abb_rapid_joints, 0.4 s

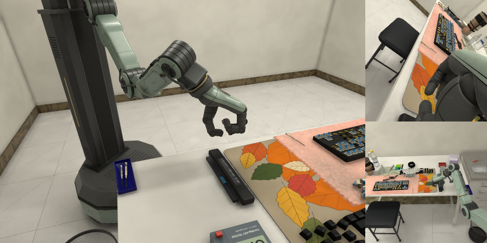R joints 28 50 72 32 -98 -57, 752 -233 64, 9 -7 -99, 79 62 2, 3, tips 22 40 128, 24 72 131, 7 52 90, -13 48 80. Torso joints 412. Camera 935 -766 432, -45 74 -49, 86 50 -4
MoveAbsJ [28.4,49.7,72.3,32.4,-97.7,-56.9], vmax, fine, tool0;
g_MoveTo 2.9;
Set_thumb [22.3,40.3,128.4];
Set_index [24.1,72.3,130.6];
Set_middle [7.5,52.2,89.6];
Set_ring [-13.5,48.5,79.5];
Set_torso [412.4];

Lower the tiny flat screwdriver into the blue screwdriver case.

MoveAbsJ [20.4,53.5,63.8,28.1,-88.1,-51.7], vmax, fine, tool0;
g_MoveTo 3.2;
Set_thumb [22.4,40.3,128.4];
Set_index [24.1,72.1,130.5];
Set_middle [7.4,52.3,89.9];
Set_ring [-13.4,48.6,78.9];
